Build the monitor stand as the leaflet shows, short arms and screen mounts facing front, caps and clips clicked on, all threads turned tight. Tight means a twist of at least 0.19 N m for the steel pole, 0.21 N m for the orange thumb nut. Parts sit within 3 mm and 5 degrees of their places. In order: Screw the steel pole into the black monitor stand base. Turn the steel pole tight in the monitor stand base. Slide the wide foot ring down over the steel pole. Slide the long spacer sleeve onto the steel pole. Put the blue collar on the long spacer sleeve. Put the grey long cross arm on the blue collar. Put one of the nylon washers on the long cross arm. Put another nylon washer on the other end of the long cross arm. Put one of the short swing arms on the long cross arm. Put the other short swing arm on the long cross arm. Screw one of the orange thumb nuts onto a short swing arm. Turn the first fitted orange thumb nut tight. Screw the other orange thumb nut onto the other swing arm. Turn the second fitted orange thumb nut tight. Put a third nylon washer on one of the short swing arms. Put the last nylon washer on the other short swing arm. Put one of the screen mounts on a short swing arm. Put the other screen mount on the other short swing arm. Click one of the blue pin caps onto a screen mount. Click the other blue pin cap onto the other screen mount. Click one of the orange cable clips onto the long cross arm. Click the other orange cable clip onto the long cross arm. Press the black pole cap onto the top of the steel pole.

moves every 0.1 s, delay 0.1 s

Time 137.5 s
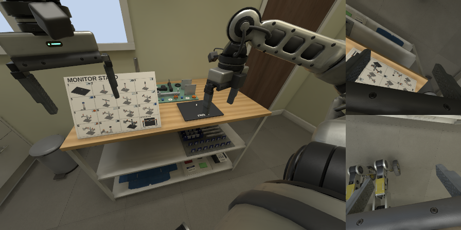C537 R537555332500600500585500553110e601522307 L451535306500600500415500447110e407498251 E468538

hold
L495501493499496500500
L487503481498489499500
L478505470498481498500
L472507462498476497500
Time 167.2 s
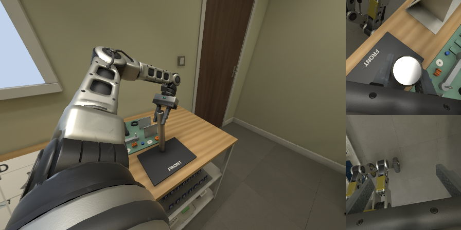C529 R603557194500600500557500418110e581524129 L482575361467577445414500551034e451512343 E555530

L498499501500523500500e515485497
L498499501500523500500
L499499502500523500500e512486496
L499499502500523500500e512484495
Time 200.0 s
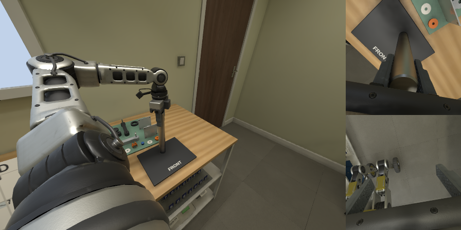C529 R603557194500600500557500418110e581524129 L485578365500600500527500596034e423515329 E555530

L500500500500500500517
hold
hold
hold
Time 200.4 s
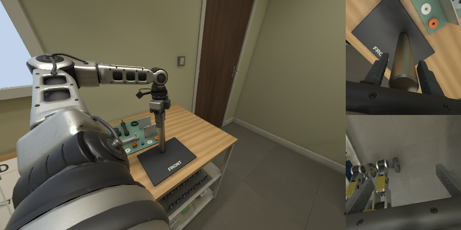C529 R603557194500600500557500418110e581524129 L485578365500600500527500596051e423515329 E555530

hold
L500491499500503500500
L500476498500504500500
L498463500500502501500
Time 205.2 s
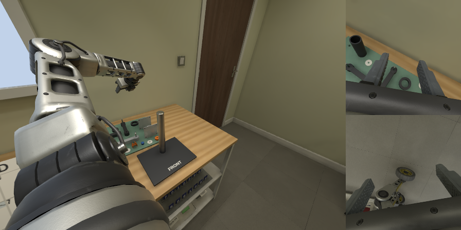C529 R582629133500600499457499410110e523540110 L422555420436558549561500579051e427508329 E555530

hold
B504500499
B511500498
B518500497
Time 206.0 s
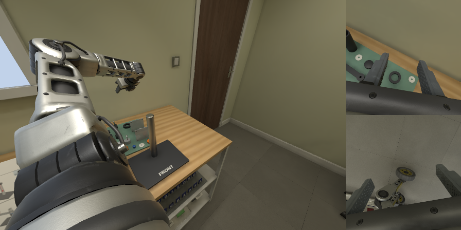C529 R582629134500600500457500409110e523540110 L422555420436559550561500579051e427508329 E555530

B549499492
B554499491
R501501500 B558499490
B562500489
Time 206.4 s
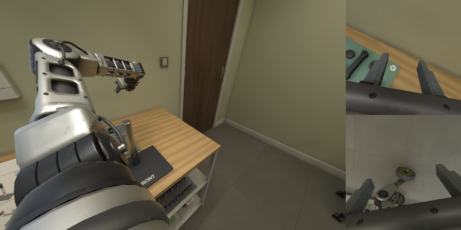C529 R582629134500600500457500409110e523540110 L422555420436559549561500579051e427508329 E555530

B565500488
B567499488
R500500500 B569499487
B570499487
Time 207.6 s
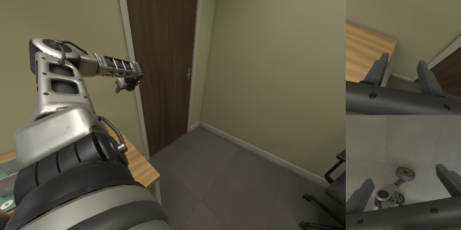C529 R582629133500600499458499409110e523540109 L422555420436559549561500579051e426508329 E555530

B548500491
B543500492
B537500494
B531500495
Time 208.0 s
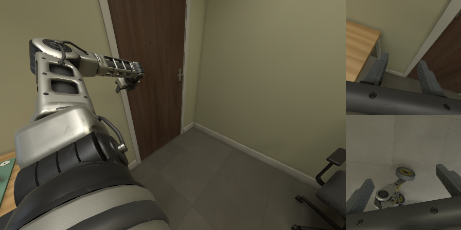C529 R582629133500600499458499409110e523540109 L422555420436558549561501579051e426508329 E555530

B524500495
B517500497
B510500498
B504500500
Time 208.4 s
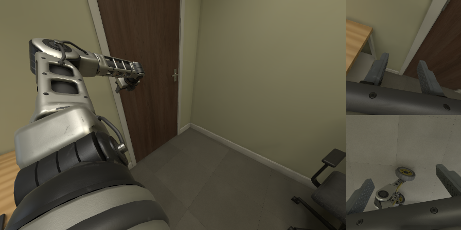C529 R582629133500600499458499409110e523540109 L422555420436558549561500579051e426508329 E555530

B503500503
B506500509
B510500515
B515500521
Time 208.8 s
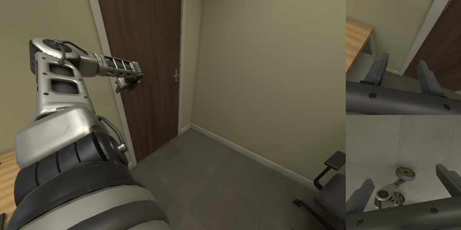C529 R582629134500600500457500409110e523540110 L422555420436558549561500579051e427508329 E555530

L499500500 B519500526
R501500501 B523501532
B526501538
B529501543
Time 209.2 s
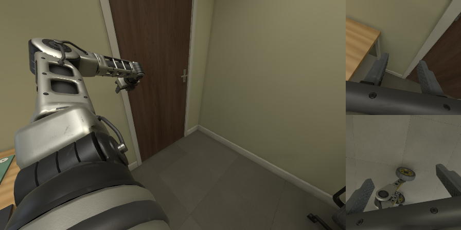C529 R582629134500600500457500409110e523540110 L421555420436558550561500579051e426508329 E555530

B533501548
L499500500 B536502552
L499501500500499500500 B539502557
B542502561
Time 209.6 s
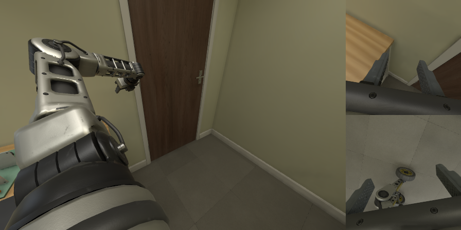C529 R582629134500600500458499409110e523540110 L421555420436558549561500579051e426508329 E555530

B545503565
B547503569
B549503572
R500500501 B551504575
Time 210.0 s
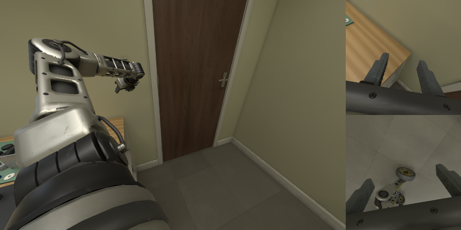C529 R582629134500600500458499409110e523540110 L421555420436559549561500580051e426508329 E555530

R501500501 L500500500 B553504577
B554504579
B555504581
B556504582
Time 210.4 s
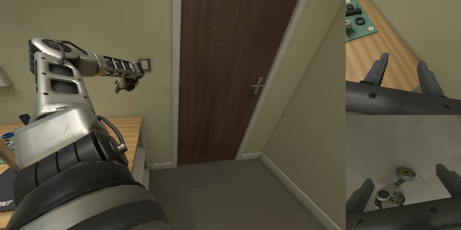C529 R582629134500600500458499409110e524541110 L421555420436559549561500580051e426508329 E555530

L499500500 B557504583
B558505584
B558505584
B557504583
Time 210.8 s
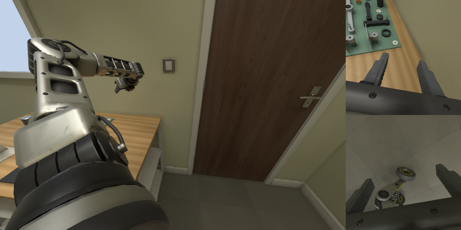C529 R582629134500600500458499409110e524540109 L421555419435559549561500580051e426507329 E555530

B556504582
B555504581
B554504580
B553504578
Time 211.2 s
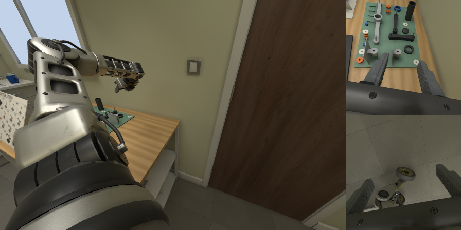C529 R582629134500600499458499409110e524540109 L421555419436559549561500580051e426507329 E555530

B552504575
B550503572
B547503569
L500500500 B545503566
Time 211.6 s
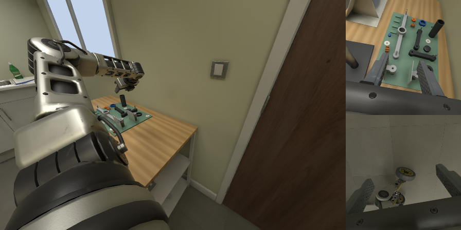C529 R582629134500600499458499409110e523540109 L421555419435559549561500580051e426507329 E555530

B542503562
L501501500 B539502557
R499500499 B536501553
L500500500 B533501548
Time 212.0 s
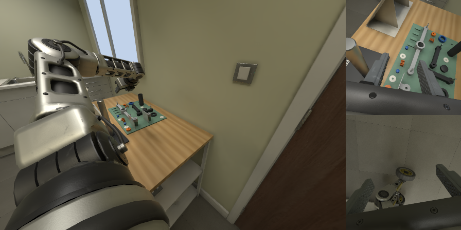C529 R582629134500600499458499409110e523540109 L421555419435559549561500580051e426508329 E555530

B530501543
B526501538
L500500500 B523501533
B519501528
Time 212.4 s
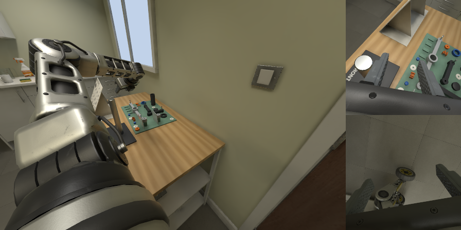C529 R582629134500600499458499409110e523540109 L421555420435559549561500580051e426508329 E555530

L501500500 B515500522
B510500516
R499500499 L501499500 B506500510
L501499500500501500500 B503500504
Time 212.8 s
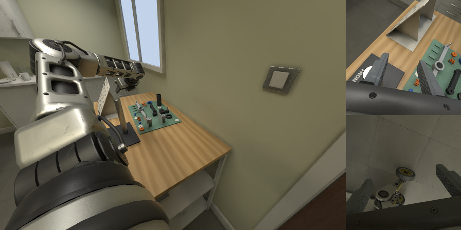C529 R582629134500600499458499409110e523540109 L422555420435559549561500580051e426508329 E555530

L500500500 B507500499
B517500496
B530500493
R501500501500500500500 B541500491
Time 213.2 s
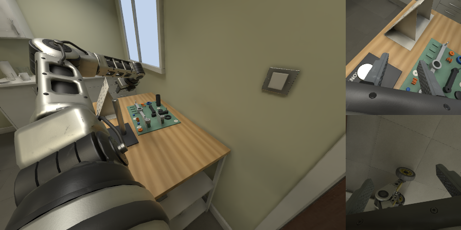C529 R582629134500600500457500410110e523540110 L422555420436559550561500579051e427508329 E555530

B551499489
B558499488
B561499487
B561499486
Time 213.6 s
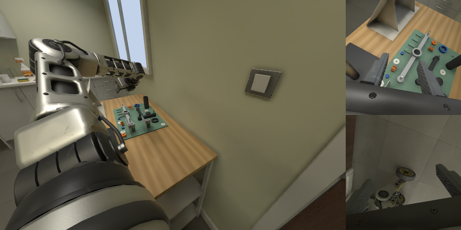C529 R582629134500600500458500409110e523540109 L422555420436559550561500579051e426508329 E555530

B559499486
B555500488
B548500490
B538500492
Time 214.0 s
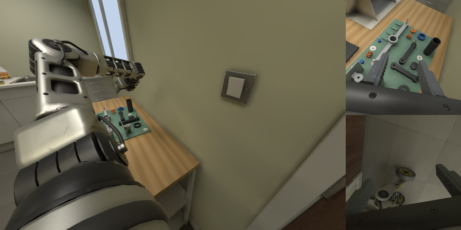C529 R582629133500600500458500409110e523540109 L422555420436558549561500579051e426508329 E555530

B526500494
B513500497
hold
hold
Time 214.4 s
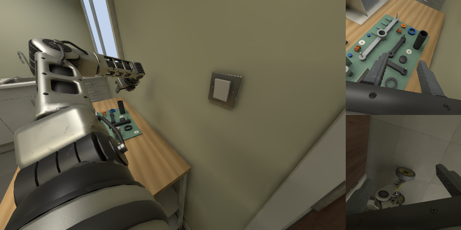C529 R582629134500600500458500409110e523540109 L422555420436558549561500579051e426508329 E555530

hold
hold
hold
hold
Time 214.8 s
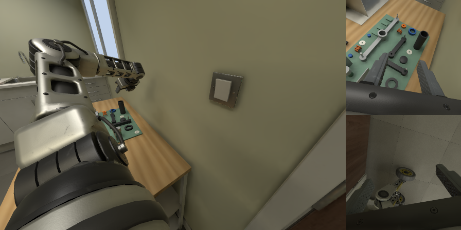C529 R582629134500600500458500409110e523540109 L422555420436559550561500579051e426508329 E555530

L499513500500500500522
L498528501
L498541502500499500500
L498548501
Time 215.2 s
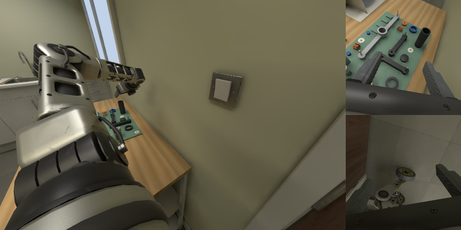C529 R582629134500600500457500409110e523540109 L421563420436559549561500579073e426510330 E555530

L497551501500499500500
L497551501500499500500
L497552501500499500500
L497551501500499500500
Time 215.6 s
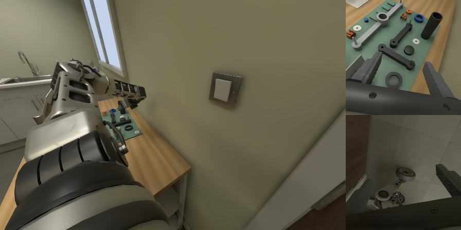C529 R582629134500600500457500409110e523540110 L420586421435559548560500580073e427521335 E555530

L497550501
L498547501500499500500
L498539501
L499528501
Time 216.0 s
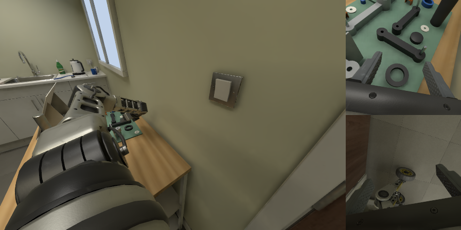C529 R582629134500600500457500409110e523540109 L418609421434559547558501581073e430541338 E555530

L500514500
hold
L500500500
hold
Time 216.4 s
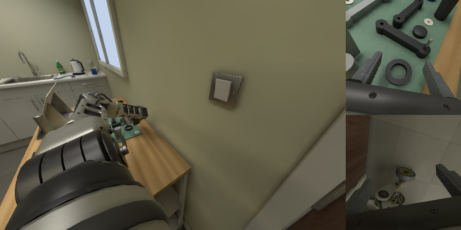C529 R582629134500600500457500409110e523540110 L418613421434559547558500581073e430544338 E555530

L500502500
L500509500
L499518500500499500500
L499520500
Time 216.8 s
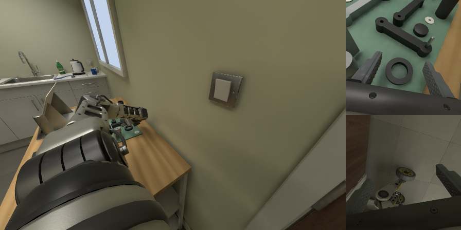C529 R582629134500600500457500409110e523540110 L418616421434559547558500581073e431545338 E555530

L500517500
L500514500
L500512500
L500507500
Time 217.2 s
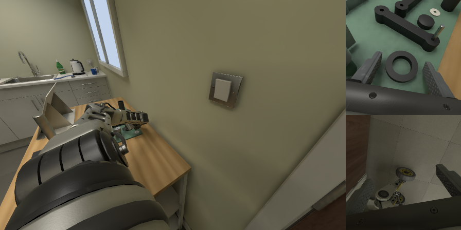C529 R582629134500600500457500409110e523540110 L418624421434559546557500582073e433554338 E555530

hold
hold
hold
hold
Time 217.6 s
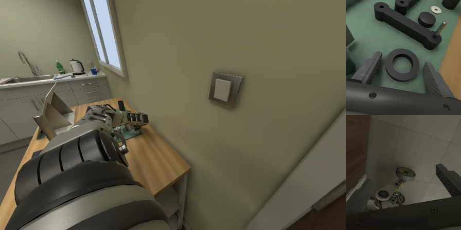C529 R582629134500600500457500409110e523540110 L418624421434559546558500582073e433554338 E555530

hold
hold
hold
L499500500500500499460
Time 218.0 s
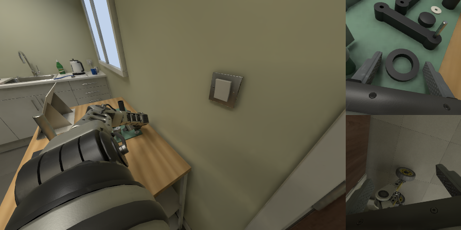C529 R582629134500600500457500409110e523540110 L418624421434559546558500582073e433554338 E555530

L499500500500500499460
L500499500500500500460
L501500500500500500490
L500500500500500500490
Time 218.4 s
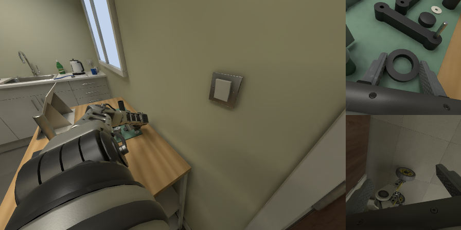C529 R582629134500600500457500409110e523540110 L418624421434559547558500582056e433554338 E555530

L500500500500500500490
L500494500
L500483500
L499471500
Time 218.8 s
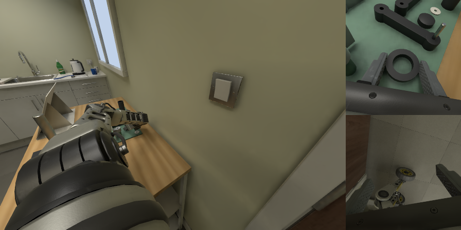C529 R582629134500600500457500409110e523540109 L418621421434559547558500582056e432551338 E555530

L500462500
L500458500
L500458500
L499463500
